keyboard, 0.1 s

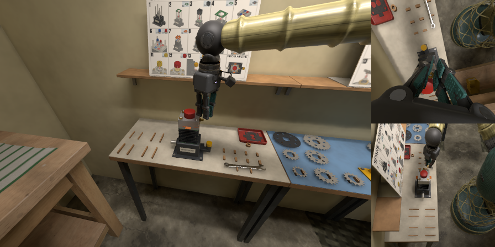R 71 261 450, 0 100 0, -67 0 -74, 12. Camera 509, 0 57 82, 100 0 0

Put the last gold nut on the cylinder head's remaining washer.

> a1 f5 x12
